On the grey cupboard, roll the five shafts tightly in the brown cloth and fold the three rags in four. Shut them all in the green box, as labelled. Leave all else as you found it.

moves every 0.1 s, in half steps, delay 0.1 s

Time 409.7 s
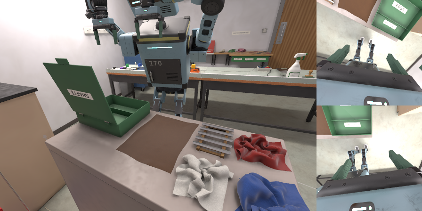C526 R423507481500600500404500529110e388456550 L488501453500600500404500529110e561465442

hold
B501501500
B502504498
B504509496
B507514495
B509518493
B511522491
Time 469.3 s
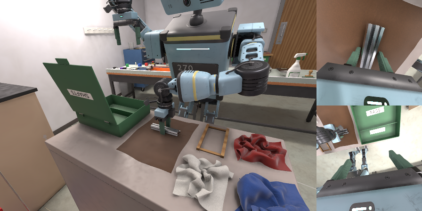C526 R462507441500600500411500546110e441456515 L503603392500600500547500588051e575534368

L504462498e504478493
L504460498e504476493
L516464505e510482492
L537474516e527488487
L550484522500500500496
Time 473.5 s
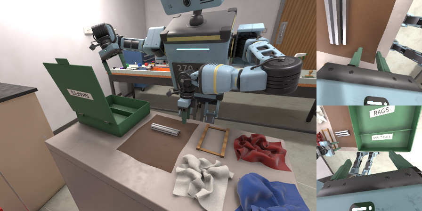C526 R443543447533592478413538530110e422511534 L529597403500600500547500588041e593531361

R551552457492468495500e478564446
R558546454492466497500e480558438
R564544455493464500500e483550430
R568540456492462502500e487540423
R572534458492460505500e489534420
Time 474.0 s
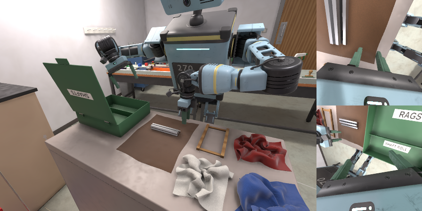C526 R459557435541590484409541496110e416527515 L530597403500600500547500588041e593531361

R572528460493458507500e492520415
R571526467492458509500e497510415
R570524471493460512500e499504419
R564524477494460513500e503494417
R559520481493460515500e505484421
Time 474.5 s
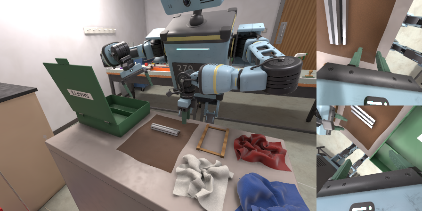C526 R477563426538592493414532462110e416530496 L530597403500600500547500588041e593531361

R553520486494462517500e509482425
R547518489494464517500e512476429
R540518492497466517500e513474435
R531518496497468517500e516474441
R525514497495470518500e517470447
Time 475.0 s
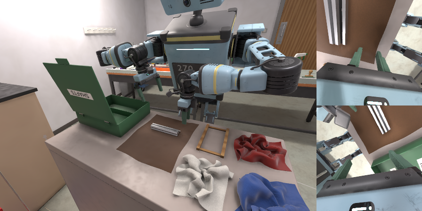C526 R490569423522598500430515430110e419523472 L530597403500600500547500588041e593531361

R520516498495472518500e515470453
R514514500497476517500e517472459
R512512500498480515500e515474465
R507508500499482513500e514474471
R504508500500484512500e514478474
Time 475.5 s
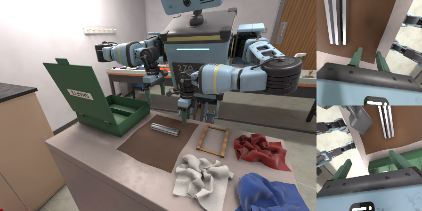C526 R494573423508600500445504417110e423516463 L529597403500600500547500588041e593531361

R502508501499488509500e512484481
R502506501500490507500e506488487
R500502500500494504500
hold
R500500500499500502500
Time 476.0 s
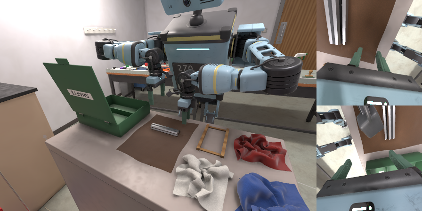C526 R494574423501600500453500412110e426512458 L530597403500600500547500588041e593531361

hold
hold
R508524495500500500480
R516548493500500500460
R519558493
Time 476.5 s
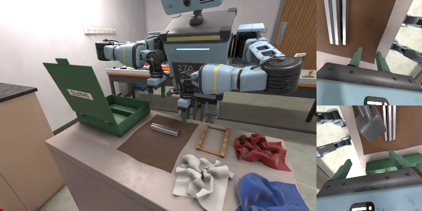C526 R496578422500600500453500412102e427514457 L530597403500600500547500588041e593531361

R520556491500500500460e518530476
R520556491500500500470e517528477
R517554492500500500479e517530480 L501502498
R512546496 L501508498
R507538497500500500495 L500514500
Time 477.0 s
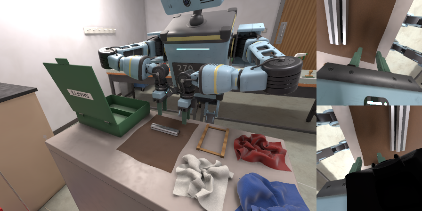C526 R501594420500600501453500412045e432524450 L530598403500600500547500588041e593531361

R506534499 L499516502
R504532500 L500516500
R501522498 L500514500
R500514500 L500510500
R500510500 L500506500
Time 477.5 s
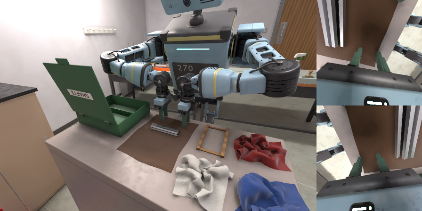C526 R502601420500600500453500412040e433529449 L530602403500600500547500588041e593534362

R500510500 L500506500
hold
L500502500
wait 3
R500504500 L500502500
L500504500
L500506500
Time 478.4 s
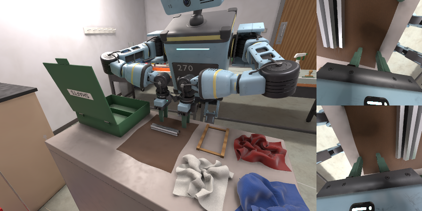C526 R502602420500600500453500412040e433529449 L530603403500600500547500588040e593534362

L500508500
R500506500
L500506500
hold
R500504500500500500494 L500504500500500500493
R498504499 L499506497
R498504496500500500496 L498504496500500500497
R498504496 L499506494
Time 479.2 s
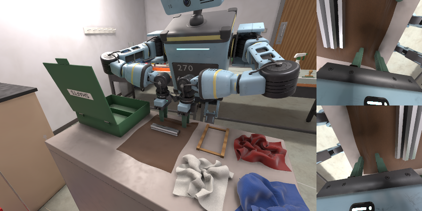C526 R502602420500600500453500412031e433529449 L529603403500600500547500588032e593534362

R498504496500500500495 L499506494500500500495
R496504495 L497506493
R496504495500500500496 L499504494500500500496
L499506494
R498506496500500500496 L498506496500500500496
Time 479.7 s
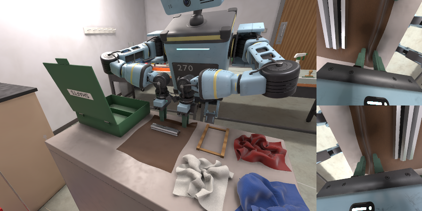C526 R501602419500600500453500412022e433529449 L529603402500600500547500588023e593534362

R496504495 L498504496
R496504495500500500496 L499506494500500500495
R496506495 L497506493
R498504496500500500495 L499506494500500500497
R496504495 L499506494
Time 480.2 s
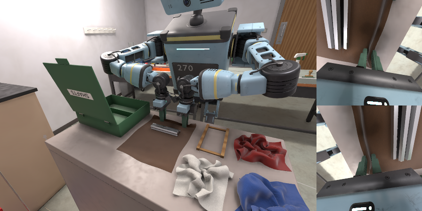C526 R500602418500600500453500412010e433529449 L528603401500600500548500588012e593534362

R496506495500500500497 L497506493498500499496
R496506495 L497506493
R496504495500500500497 L499506494500500500497
R496504495 L499506494
R496504495 L499506494
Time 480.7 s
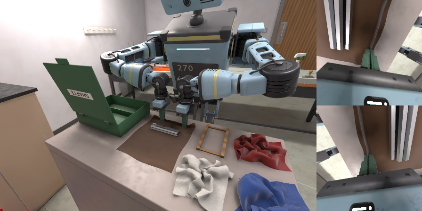C526 R500602417500600500453500412002e433529450 L528603400500600500548500588002e593534362

R496504495 L497506493
R496506495
R498504496500500500490 L498506496
hold
hold
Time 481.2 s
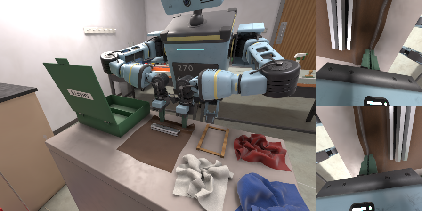C526 R500602416500600500453500412002e433529450 L527603399500600500548500588002e593534362

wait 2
R498498496 L499498497501498498500
R496490495503500499500 L499492494504498498500
R496482495504500498500 L499486494
R498480496504500498500 L499482494504500498500
R497482493508500495500 L497482493508500495500
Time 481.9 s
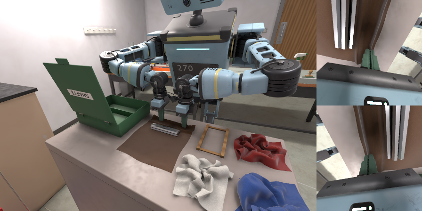C526 R499599415501600503453503412002e432527450 L527600398502600503547497588002e593533362

R495482490510500495500 L495482492510500495500
R491480487513500494500 L495484490511500493500
R493480489513500494500 L493484489511500493500
R492482486513500494500 L493484489514500492500
R491486485514500492500 L494486487515500491500
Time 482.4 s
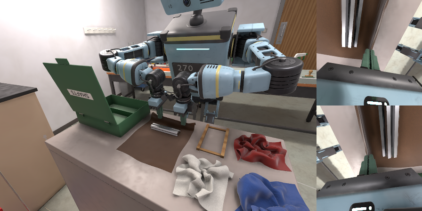C526 R497594412507599513454514413002e432525449 L526596396507599513546486587002e593531361

R492488483515500491500 L492488486515500491500
R492486483515500491500 L492488486517500492500
R490488482518500490500 L491488485519500493500
R491492480521500489500 L491492485518500490500
R488494481521500489500 L490494482519500488500
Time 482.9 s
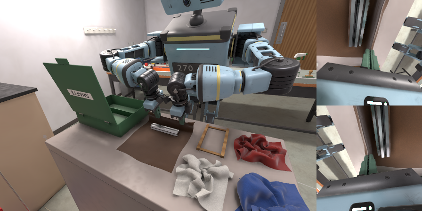C526 R495590407516594530456535417002e435526446 L523592391516594530544466583002e590532362

R488496481520500491500 L490494482521500489500
R488500481518500490500e520506480 L490498482521500489500
R491504480519500488500e523510479 L492502483519500488500
R488504481521502489500e524512477 L491504485518500490500
R488506481520500491500 L491504485518500490500
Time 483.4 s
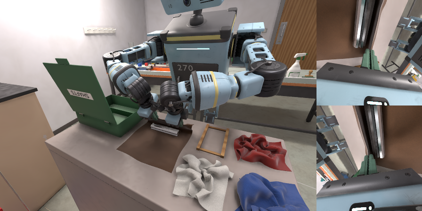C526 R492590401526584548460554426002e441529441 L521592386525584548539446574002e583535365

R490508482518500490500 L492504483518500490500
R492508486518500490500 L492506486518500490500
R493510489517500492500 L493508489518500490500
R494510487517500492500 L493508489518500490500
R493510489516500493500 L495508490514500492500
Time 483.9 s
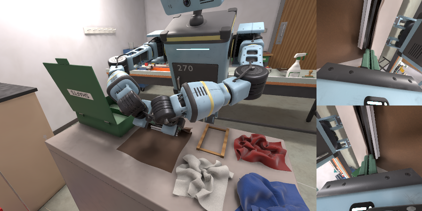C526 R489592397532573560466568435002e447533436 L519593383532573561534432565002e575538369

R495508490512500496500 L497506493509500494500
R495508492509500496500 L499506494509500494500
R496508495508500495500 L498506496510500495500
R498506496505500496500 L497504498
hold
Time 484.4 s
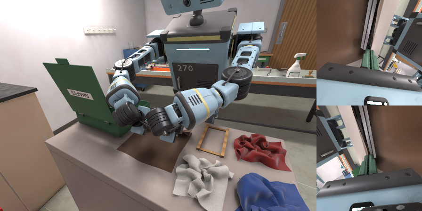C526 R488594395536565567470576443002e456537431 L518595381536564568530423557002e566541375

hold
hold
hold
hold
hold
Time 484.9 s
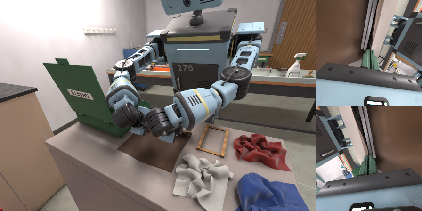C526 R488594395536565567470576443002e456537431 L518595381536564568530424557002e566540375

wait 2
R500500500500500500510
R500500500500500500506
R500500500500500500503
hold
R500498500500500500503
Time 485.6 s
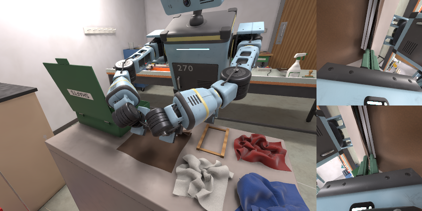C526 R488594395536565567469576443011e456537431 L518595381536564568530424557002e566540375

R496494495
R495486490
R496484488
R496484488500500500510
R498486492491498506500
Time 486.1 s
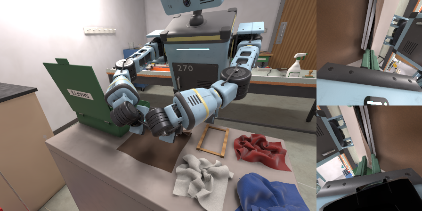C526 R487592393536565567469576443021e458536430 L518595381536564568530424557002e566540375

R499488497479498511508
R502490501474500515500e449466525
R502490501474500515508e456466524 L500500500
R504490500473500513500e461470525
R504490500473500513506e463472524
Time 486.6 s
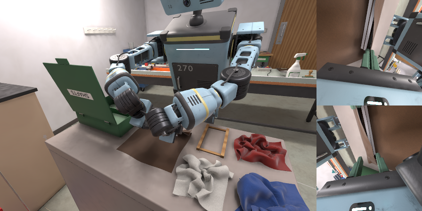C526 R487589392528579555463562431040e449529434 L518595381536564568530424557002e566540375

R504494505475500513500
R506498509475500513507
R508498510475500513500
R509500513475500513506
R509500513475500513500
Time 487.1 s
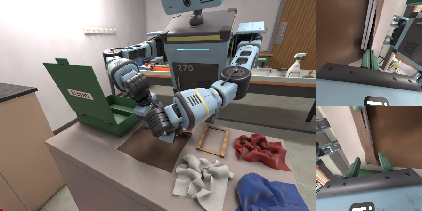C526 R489587394516594531456535417058e439523442 L518595381536564568530424557002e566540375

R510498511475500513507
R510500511475500513500
R508500510475500513500e487480513
R507504511475500513500
R506508513475500513504
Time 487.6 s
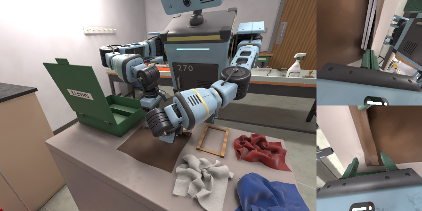C526 R492587397503600507453508412066e435518446 L518595381536564568530424557002e566540375

R508512514475500513500
R507510511475500513500
R505506508483500508500
hold
R500502500
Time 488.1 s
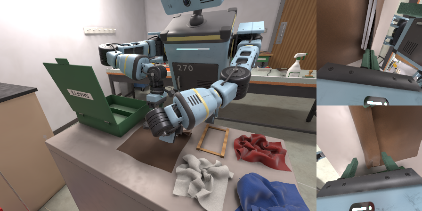C526 R493590400493599488453486413070e433518447 L518595381536564568530424557002e566540375

hold
R500502500502500501497
R498508499507500497500
R498516496513500494497
R499520494515500491497
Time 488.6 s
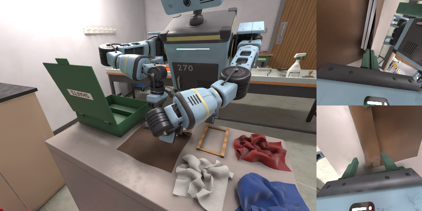C526 R493591400494599490453488412067e434519447 L518595381536565568530424557002e566540375

R499520494515500491500
R499516497510500495500
R500512500
R500510500
R498512499
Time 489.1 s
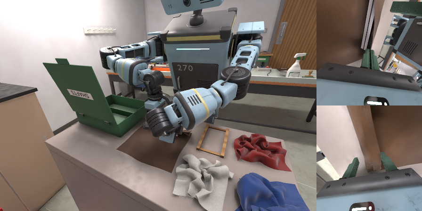C526 R493595399500600501453500412064e435522446 L518595381536565568530424557002e566540375

R500512500
R500512500
R500510500e501498498
R500510500
R500510500
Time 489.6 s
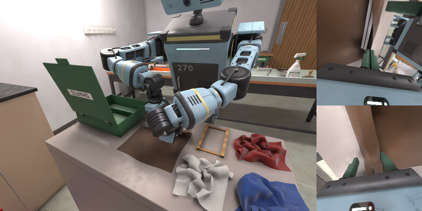C526 R493598399500600500453500412064e435523446 L518595381536564568530424557002e566540375

R499512502
R500512500
R500510500500500500497
R500506500
R498502499500500500497
